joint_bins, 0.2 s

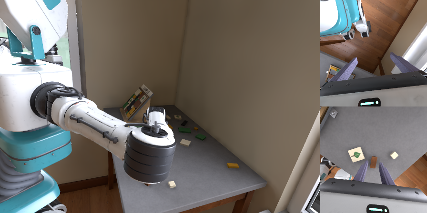R joints 80 98 -92 133 -98 80 39, 280 -397 43, 1 -1 -100, -6 -100 0, 42. L joints 126 65 -85 134 128 -105 75, 260 240 272, 0 0 -100, 0 100 0, 128. Torso joints 346. Base. Camera -201 -698 548, 80 48 -35, 54 -84 9

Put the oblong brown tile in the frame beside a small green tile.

122 127 123 127 121 120 134 84 128 128 128 128 128 128 128 255 128 128 128 128
